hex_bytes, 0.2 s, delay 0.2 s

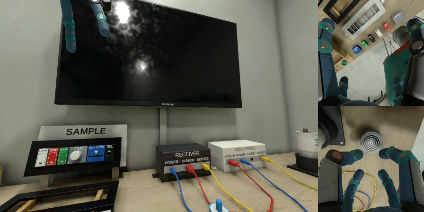R 595 94 314, 0 100 -1, -49 -1 -87, 38, tips 0 -25 123, 26 0 124, 0 26 123, -26 0 123. L -160 -143 140, 0 100 0, 95 0 32, 126, tips 0 73 123, 73 0 123, 0 -73 123, -73 0 123. Base. Camera 219, 0 -9 100, 100 0 0

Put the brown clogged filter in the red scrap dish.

6F16646DE8097F7876E0C80087B7D37548007B28007517B38AF8007B3800800800800800800000800800800800800800800800800800800800800800800
